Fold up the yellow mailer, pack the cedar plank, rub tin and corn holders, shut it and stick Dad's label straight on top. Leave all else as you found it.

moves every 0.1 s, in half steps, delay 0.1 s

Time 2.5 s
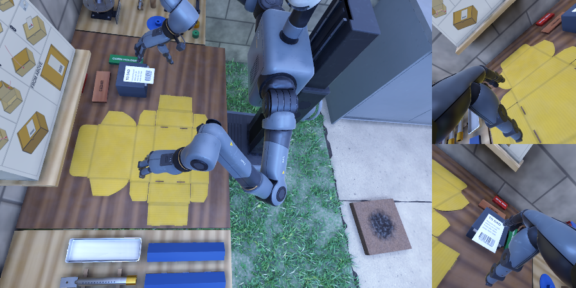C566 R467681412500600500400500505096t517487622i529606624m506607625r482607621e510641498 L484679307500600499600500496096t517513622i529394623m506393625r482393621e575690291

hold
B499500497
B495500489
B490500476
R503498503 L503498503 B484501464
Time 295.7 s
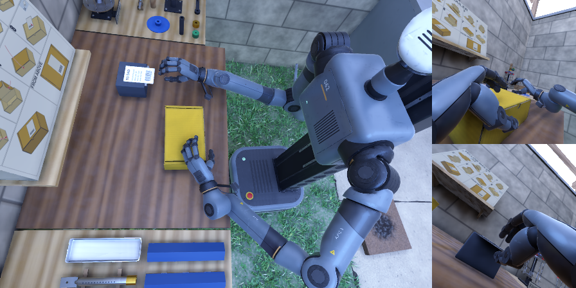C566 R477699407410544499456410499030t517524624i526570625m506570625r485570621e618705396 L517697331513535593579553469069t517496623i527410625m506410625r484411621e595664231

R484502498t500506500i499494500m500495500r500495500 L497482500497502500500t500494500i500504500m500505500r500501500
R469504499m500495500r500495500 L493460498496502504500r500501500
R462504500t500505500i499494500m500495500r500495500e464500509 L482456498490506515500t500495500i500504500m500505500r500499500
R462504500t500505500i499494500m500495500r500495500e464500512 L470466498481510523500t500495500i500504500m500505500
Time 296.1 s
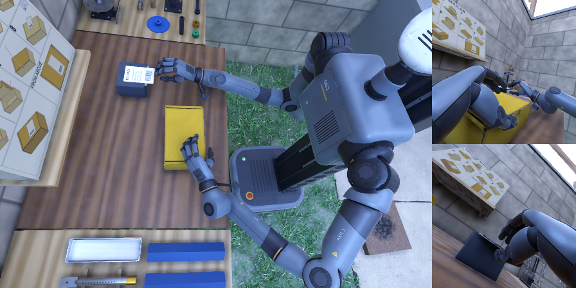C566 R471700407410544499456410499018t517530624i525564625m506565625r486565621e612705397 L516691331513540591575556465060t517491623i527414625m506415625r484412621e593660230

R463504499t500505500i499494500m500495500r500495500e464498509 L465476498479512528500i500504500m500505500
R466502499t500505500i499494500m500495500r500495500e466496507 L463482496479514528500t500496500i500504500m500505500
R479502501t500505500i499494500m500495500r500495500 L465484498479514528500t500496500i500504500m500505500
Rt500505500i499494500m500495500r500495500 L468486498479512528500t500496500i500505500m500505500
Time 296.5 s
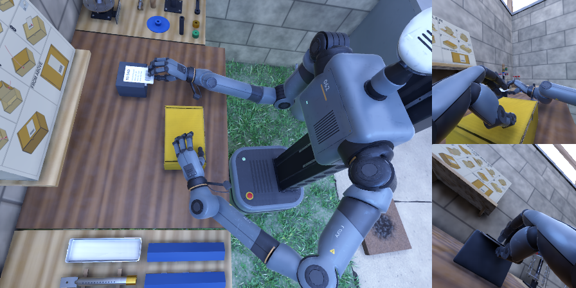C566 R464701407410544499456410499006t517535624i524558625m506559625r486559621e606704399 L507687330511556582558563449049t517486623i527419625m506421625r484411621e584652232

Rt500505500i500499500m500495500r500495500 L468486498479512528500i500505500m500505500
Rt500506500i500500499m500494500r500494500 L466486496479512528500t500497500i500505500m500505500
Rt500506498i499493498m500498499r501492500 L466488499479512525500t500497500i499505500m500505500
Rt502518492i499484494m500494496r500496499 L466486499479512525500t500497500i499506500m500505500
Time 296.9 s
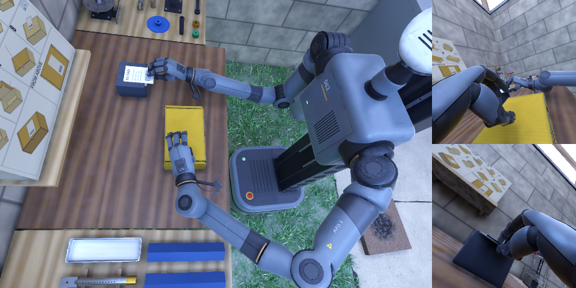C566 R464700407410543499457410499001t517539624i524556625m506556626r487554622e606704399 L500685329506570571539564434040t517482623i526425625m506427625r484411621e576646235

Rt504530484i498479491m500491494r500494497 L468486498479510528500t500497500i499506500m500505500
Rt505532483i498478490m500490495r501492496 L468488498479510528500t500497500i499506500m500505500
Rr501493497 L466490499479512528500t500497500i499506500m500506500
Rr500494497 L469488499481512526500t500497500i499506500m500506500
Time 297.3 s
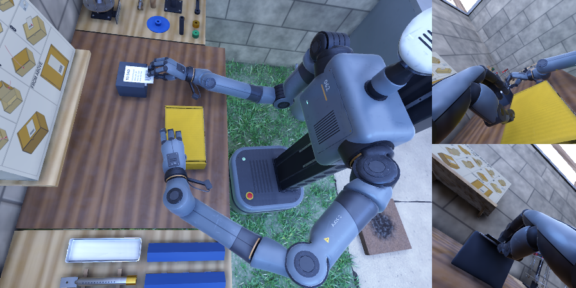C566 R464700407410543500457410499000t517542623i524554625m506554624r487553621e605704399 L492683328495580560519559422030t517479623i525432625m506434625r484411621e570641239

Rm500491495 L480492499487506515500t500497500i499506500m500506500
L494498500496502504500t500497500i499506500m500506500
Lt500496500i499507500m500506500
Lt500496500
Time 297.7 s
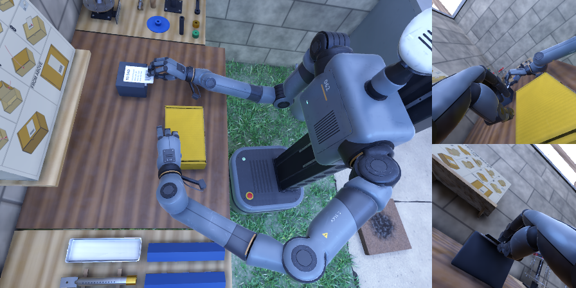C566 R464700407410543499457410499000t517542623i524554625m506554624r487553621e605704400 L490682327492583555513556418019t517476624i525440625m506441625r484411621e569639241

Lt500496500
Lt500496500
Lt500496500
Lt500496500
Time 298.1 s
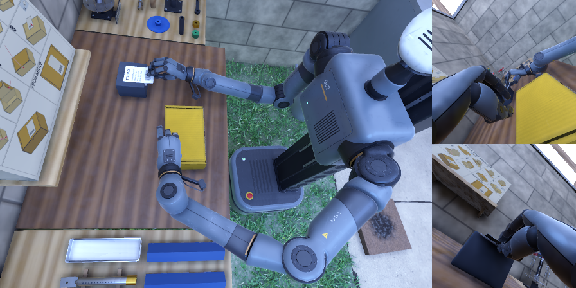C566 R464700407410543499457410499000t517542623i524554625m506554624r487553621e605704400 L490682327492583555513556418012t517471624i524443625m506443625r484411621e569639241

Lt500496500
Lt500496500
Lt500496500
Lt500496500
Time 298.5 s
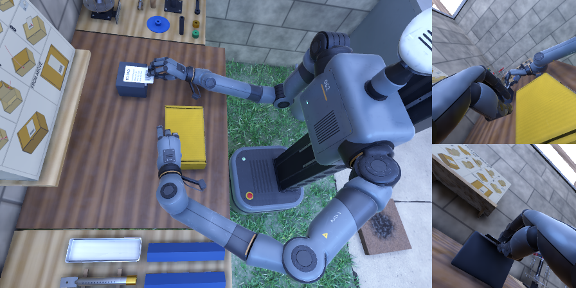C566 R464700407410543499457410499000t517542623i524554625m506554624r487553621e605704400 L490682327492583555513556418007t517467624i524443625m506443625r484411621e569639241

Re496500487 L499500501t500498499i500502499m500501499r500501500
Re493500484 Lt499500500i500500499m500499500r500502500
Re492498483 Lt500499500r501515501
Re491498479 Li500499500m500499500r502526501
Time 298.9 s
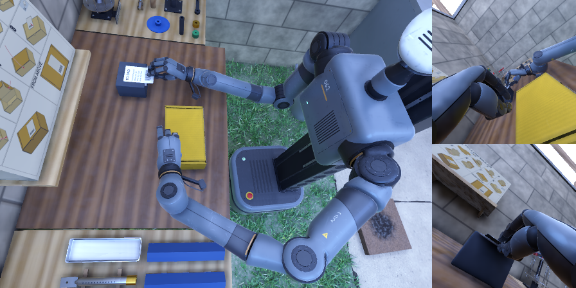C566 R464700407410543499457410499000t517542623i524554625m506554624r487553621e605704399 L490682327492583555513556418005t517465623i524444624m506443625r484415621e569639241

Re488496473 Lt500499500
Re485496464
R501502499e483496461 Lr501510499
R500482500e481496465
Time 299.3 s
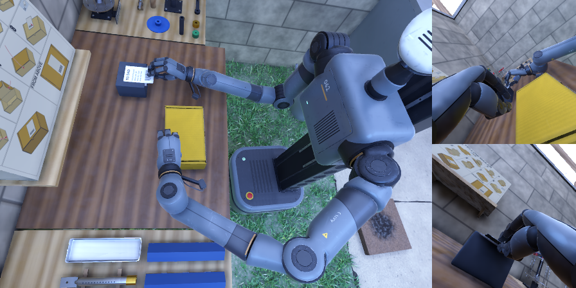C566 R464700407410543499457410499000t517542623i524554625m506554624r487553621e605704399 L490682327492583555513556418004t517464623i524443624m506443624r486437622e569639241

R499460499500500497500e483498497
R499440499500500497500e481498518
R497426497500500494500t506528485i498479489m500492496r500498499e481498532
R498404480500496492500e479496556
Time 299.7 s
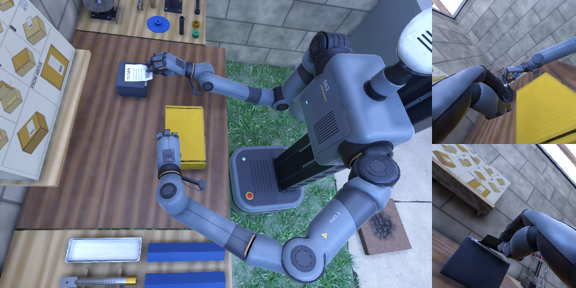C566 R464694409411546500454411500000t516544622i524552625m506555624r487547619e604704396 L490682327492583555513556418004t517464623i524443624m506443624r487443621e569639241

R501402460499496484500t505524488i499482491r500501501
R523438440498500477500t506526487i498481491m500490495
R545476419498500477500t506526486i498480490e513500526
R552492410498500480500t506523488i499482491r500499500e519500523
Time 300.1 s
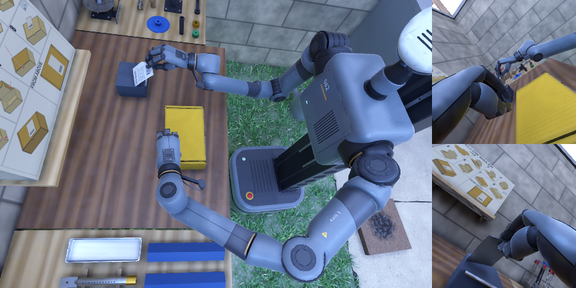C566 R468679396419559499441419500000t516544622i524552625m506555624r487548620e602704408 L490682328492583555513556418004t517464623i524443624m506443624r487443621e569639241

R554498408498500489500t506526487i498480490e519500518
R554500411497500500500t506526486r500498499e530504502
R554504411495500510500e536506491
R555502407495498515500e536504494
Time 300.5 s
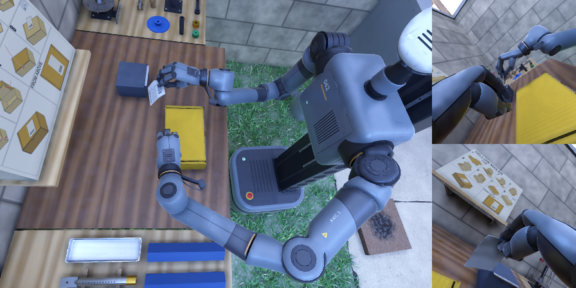C566 R480678376420560499440420503000t517544622i524552625m506555624r487547619e608704409 L490682328492583555513556418004t517464623i524443624m506443624r487443621e569639241

R555504407495498515500e524502508
R554504408495498515500e505498523
R552504410495498515500e489496527
R552506410495498515500e490498507
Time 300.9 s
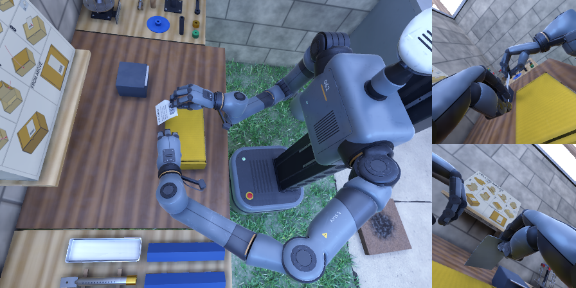C566 R493678356413550496450413505000t517544622i524552625m506555624r487546619e610704412 L490682327492583555513556418004t517464623i524443624m506443624r487443621e569639241

R548504419497498514500e489500497
R527502453e489500500
hold
R499502501500500500500t506525487m500489494
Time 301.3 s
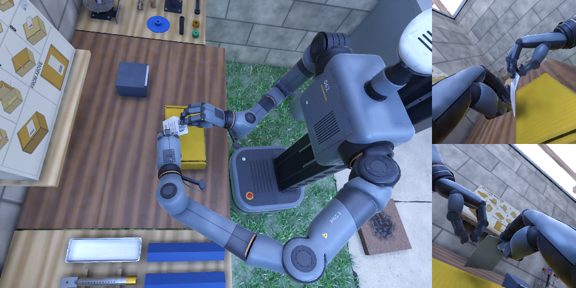C566 R499678345410544495456410507000t517544622i524552625m506555624r487546619e609704411 L490682327492583555513556418004t517464623i524443624m506443624r487443621e569639241

Rt505518492i499484493m500491496r500501501
R500500500t505517493i499486494m500492496
R500500500497502500500
R503502503489508500500
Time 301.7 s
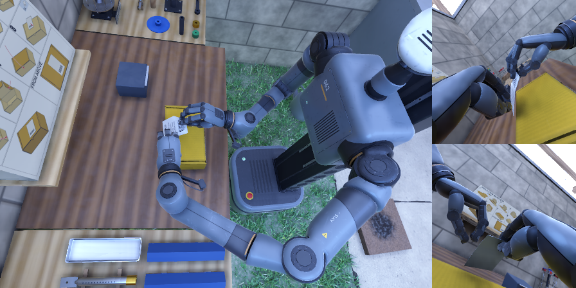C566 R499678345410543496456410508000t517543622i524552625m506555624r487547620e609704411 L490682327492583555513556418004t517464623i524443624m506443624r487443621e569639241

R504502504483512499500e493500490
R507502504479516501500e482498498
R506502503482514501500e480498497
R501502501489508500500t505520491i499484493m500491496r500499500
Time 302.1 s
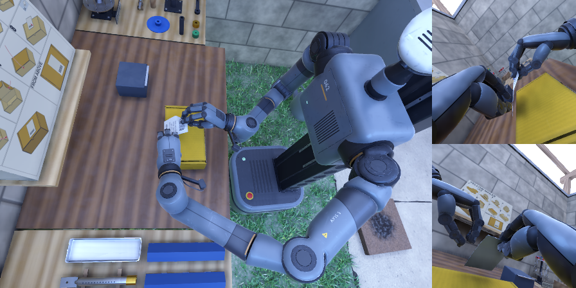C566 R500679346409542499459412525000t517543622i524552625m506555624r487547620e606704409 L490682327492583555513556418004t517464623i524443624m506443624r487443621e569639241

Rt505517493i499485494m500492496
R501500501
hold
hold
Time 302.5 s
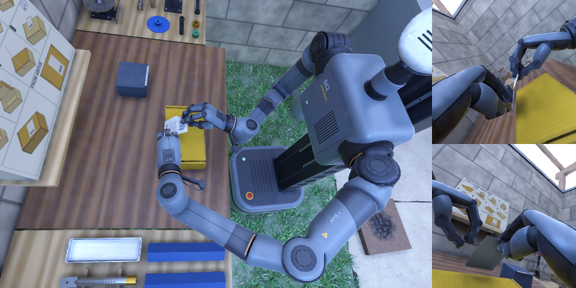C566 R500679346410543499459413527000t517543623i524552625m506555624r487547620e606704409 L490682327492583555513556418004t517464623i524443624m506443624r487443621e569639241

R513510502503498500500 L502506523
R524520502 L501512545
R527526502 L503516555
R524528502 L503516552
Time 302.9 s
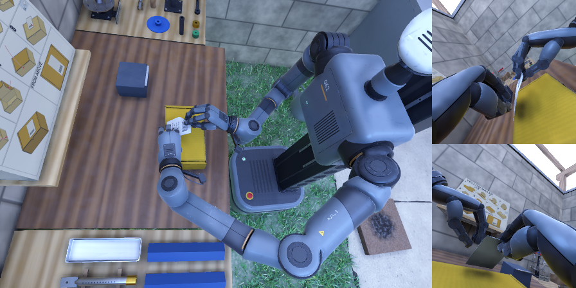C566 R504683347410543499458413525000t517543623i524552625m506555624r487546620e609704412 L490684335492583555513556418004t517464623i524443624m506443624r487443621e566641244

R521530502 L503522547
R520532501 L503528541
R518534502 L503532533
R516530502 L504532521
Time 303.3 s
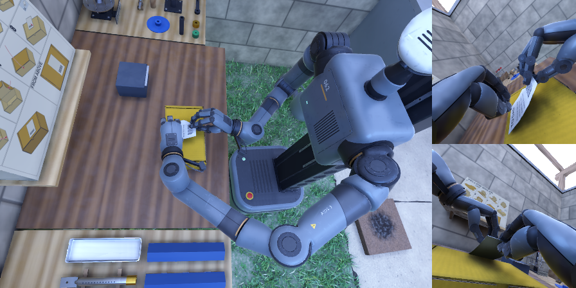C566 R509690347409543499459413525000t517542623i524552625m506555624r487546620e612704414 L491690344492583555513556418004t517464623i524443624m506443624r487443621e563645249

R510518499 L502528511
L503522503
L503518500
L501514501
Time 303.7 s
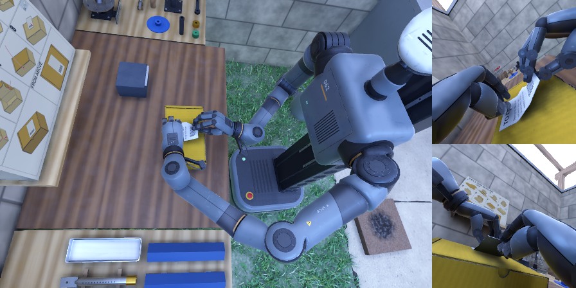C566 R510692347409542499459413525000t517542623i524552625m506555624r487546620e613703415 L491695346491583556513556418002t517462623i524443624m506443624r487443621e564648250

hold
hold
Lt500505502
L500506500t500506502
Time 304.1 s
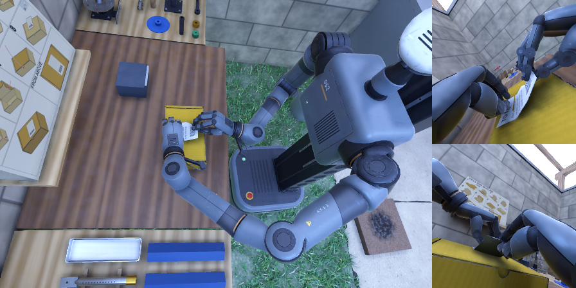C566 R510692347409542499459413525000t517542623i524552625m506555624r487546620e613703415 L491696346491583556513556418000t517460622i524443624m506443624r487443621e564649250

Lt499507502
L500510500t499508502
L500514500t499509502
Lt499510503
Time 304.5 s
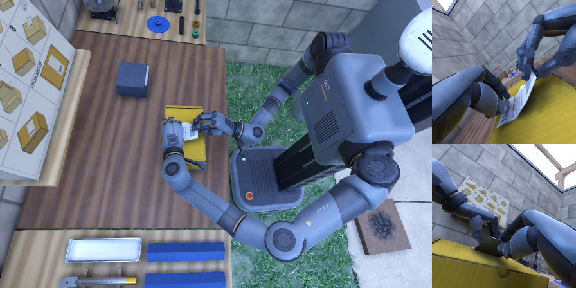C566 R510692347409543499459413525000t517542623i524552625m506555624r487546620e613703415 L491696346491583556512556418000t517458622i524443624m506443624r487443621e564649250

Lt499512503
Ri499485493 L500512503t499513504
Rt504519492m500492496r500499500 Lt499514503
Rt503516493i499487494m500493496 Lt498514503
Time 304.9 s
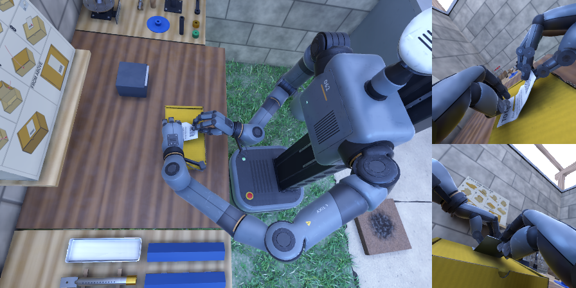C566 R510692347410543499459413525000t517542623i524552625m506554624r487546620e613703415 L491696346491583556512556418000t518459623i524443624m506443624r487443621e564649250

Rt501506498i500496498m500498499r500499500 Lt498515503
R500500503t500499500i500501500m500501500r500501500 Lt498515503
Ri500501500m500501500r500503500 Lt498516503
Rt500498500i500502500m500502500r500504500 Lt498517503
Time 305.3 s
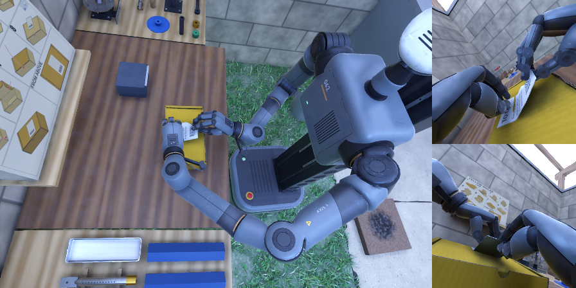C566 R510692347409542498459413525000t517541623i524553625m506555624r487547620e613703415 L491696346491583556512557418001t517460623i524443624m506443624r487443621e563649250

Rt500498500i500502500m500503500r500504500
Rt500494500i501507500m500506500r499508501 Lt498517503
Rt500491500i501508500r499508500 Lt498518504
Rt500490500r499509501
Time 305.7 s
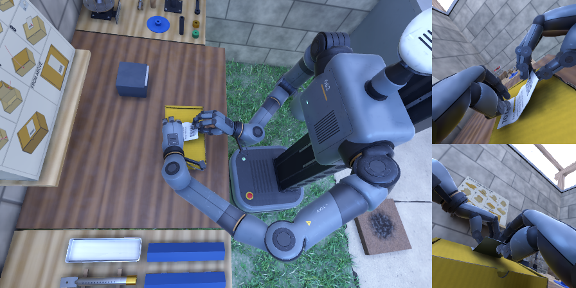C566 R510692347409542499459413525008t517536623i525559625m506561624r487554620e613703415 L491696346491582556512557418002t517461623i524443624m506443624r487443621e563649250

Rt500491500r499508501
Lt498518503
Rt501496501
Rt501498501 Lt499519502
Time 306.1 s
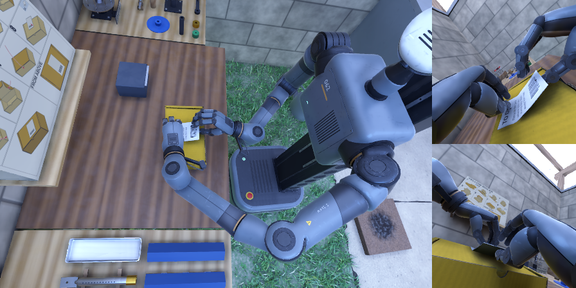C566 R510692347409542499459413525018t516528623i525562625m506562624r486562621e613703415 L491695346491582556512557418002t517462624i524443624m506443624r487443621e563649250

R496500498t501500501
hold
R496500501t502502500 Lt499519503
Rt502502500
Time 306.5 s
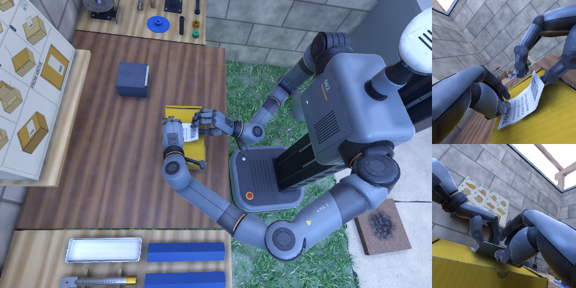C566 R510692347409542499459413525018t516527624i525562625m506562624r486562621e613703415 L491695346491582556512557418003t517462623i524443624m506443624r487443621e563649250

R497500503t501503500
Rt501503500
R499500501
Rt500502500
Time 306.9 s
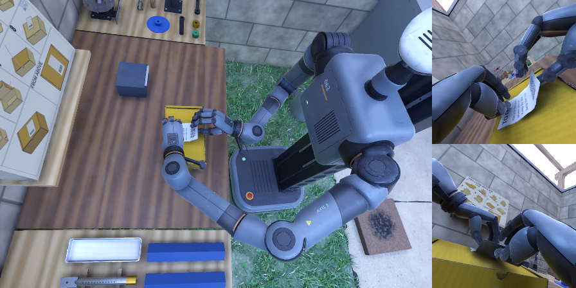C566 R510691348409542498459413525015t518530624i525562625m506562624r486562621e613703416 L491695346491582556512557419003t517462623i524443624m506443624r487443621e563649250

Rt499502500
hold
hold
Rt498500499
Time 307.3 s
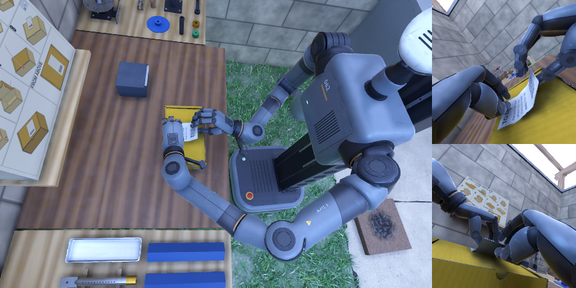C566 R510691348409542498459413525014t518532624i525562625m506562624r486562621e613703416 L491695346491582556512557419003t517462623i524443624m506443624r487443621e563649250

hold
R508500500
R517500501t498500500
R521502502 Lt498519504
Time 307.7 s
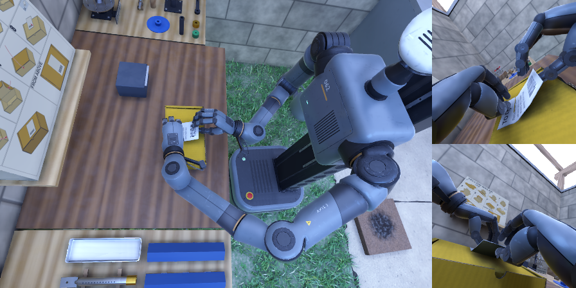C566 R512691348410543498459413525014t517531623i525562625m506562624r486562621e614703416 L491695346491582556512557419003t517462623i524443624m506443624r487443621e563649250

R521502502t500500501
R523502501t501500500
R521500499t501500500
R520500501
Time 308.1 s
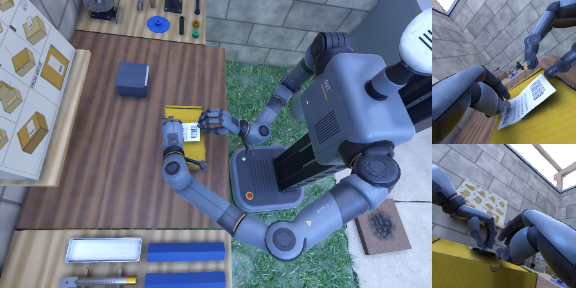C566 R518691348409542498459413525014t517531623i525562625m506562624r486562621e618703418 L491695346491582556512557419003t517462624i524443624m506443624r487443621e563649250

R518502502 Lt499520502
R511502500
hold
hold
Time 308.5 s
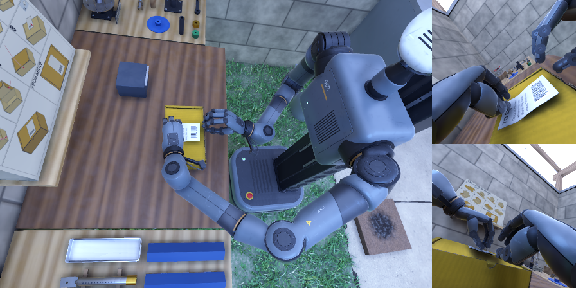C566 R521691348409542498459413525014t517531623i525562625m506562624r486562621e620703419 L491695346491582556512557419003t517462623i524443624m506443624r487443621e563649250

hold
Lt498520503
hold
R497502500
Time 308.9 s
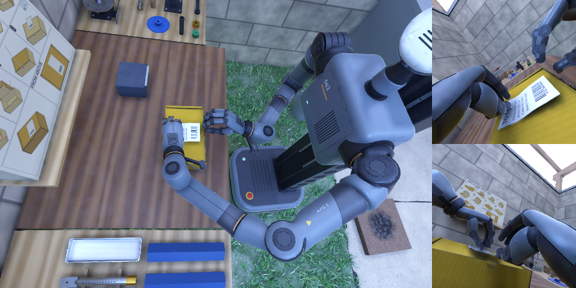C566 R521691348409542498459413525014t517531623i525562625m506562624r486562621e620703419 L491695346491582556512557419003t517463623i524443624m506443624r487443621e563649250

R496502498
hold
hold
hold
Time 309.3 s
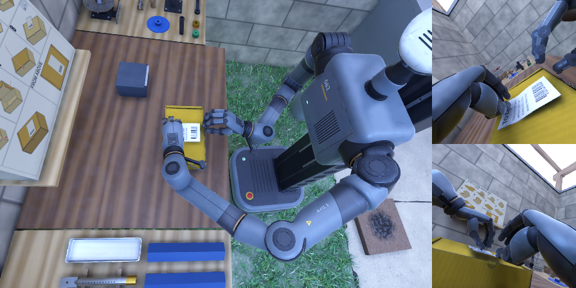C566 R520691348409542498459413525014t517531623i525562625m506562624r486562621e620703418 L491695346491582556512557419003t517463623i524443624m506443624r487443621e563649250

R498494535500492500500 L500500497
R498484571500484500500 L503486497
R498480582500482500500 L525488501
R496478581500484500500 L547500503t499510501
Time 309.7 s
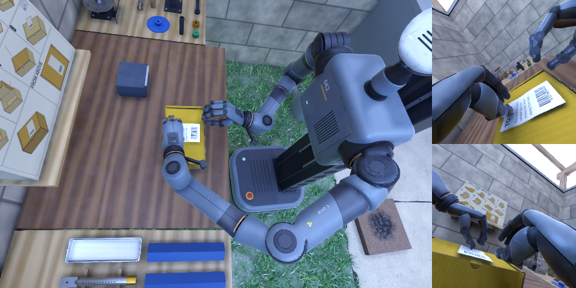C566 R520689360410543490456413521014t517531623i525562625m506562624r486562621e622697434 L493693347491583555513556418016t515476626i524443624m506443624r487443621e564647248

R493476578500486500500 L537514498t501503500
R489476573500486500500e503430588 L514524498t502500500
R485478575500488500500 L504526502t503499500
R484478579500488500500 Lt503500500
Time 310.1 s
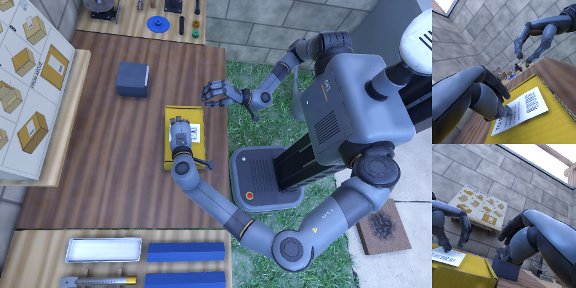C566 R518683376412543480454413516014t517531623i525562625m506562624r486562621e624681453 L498694345491583555513556418010t514470624i524443624m506443624r487443621e567648245

R484478579499488501500 L503506506t503501500
R487478570500490503500 L507492504t503502501
R493486542501494501500 L528492504t503501501
L545498501t501496500
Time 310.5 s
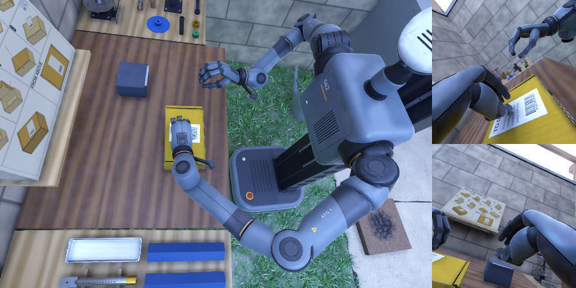C566 R515679391414543473453413513014t517531623i525562625m506562624r486562621e625664465 L500693347492583555513556418010t517469625i524443624m506443624r487443621e568647244

L535510500t500495499
R500500500500502500500 L513518499500500500500t499495499
L499516501
L499506501
